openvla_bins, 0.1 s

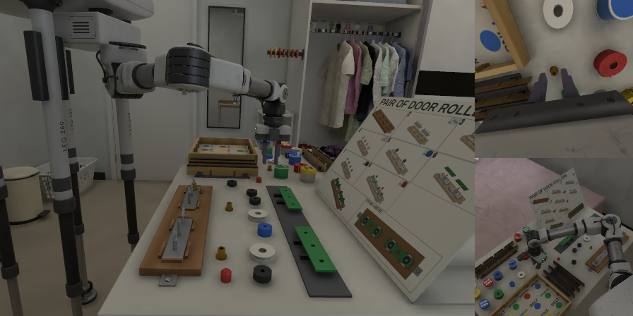R 112 9 945, -4 97 25, 100 3 4, 28. Base. Camera 274, 4 -97 -25

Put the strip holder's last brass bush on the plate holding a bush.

128 133 129 128 128 128 1 128 128 128
